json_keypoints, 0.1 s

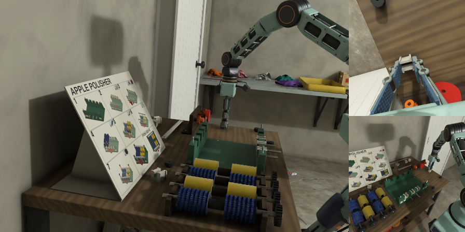R 516 -352 32, 0 0 -100, 3 100 0, 28. Base. Camera 422 1154 400, 21 -95 -23, -97 -23 7
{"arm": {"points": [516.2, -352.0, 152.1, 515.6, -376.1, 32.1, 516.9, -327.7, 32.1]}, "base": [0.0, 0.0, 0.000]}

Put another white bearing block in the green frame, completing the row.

{"arm": {"points": [510.6, -341.0, 184.2, 511.4, -360.8, 64.2, 510.0, -321.2, 64.2]}}
